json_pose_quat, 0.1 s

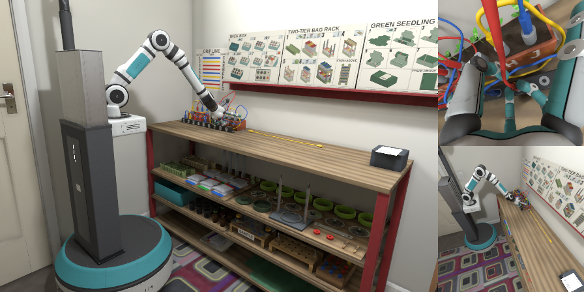R 735 -118 841, 76 12 -64, -62 -16 -77, 20, tips 0 -19 133, 113 -37 129, 12 12 131, -13 13 131, -113 -37 129. Base. Camera -622 -1312 1173, 71 65 -27, 68 -74 2
{"arm": {"position": [0.735, -0.118, 0.841], "rotation": [0.314, -0.707, 0.565, -0.284], "gripper": 0.020, "thumb": [0.000, -0.019, 0.133], "index": [0.113, -0.037, 0.129], "middle": [0.012, 0.012, 0.131], "ring": [-0.013, 0.013, 0.131], "little": [-0.113, -0.037, 0.129]}, "base": [0.000, 0.000, 0.000]}

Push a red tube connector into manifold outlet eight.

{"arm": {"position": [0.733, -0.118, 0.835], "rotation": [0.313, -0.708, 0.566, -0.283], "gripper": 0.023, "middle": [-0.013, 0.017, 0.122], "ring": [0.013, 0.021, 0.124], "little": [-0.113, -0.037, 0.128]}}
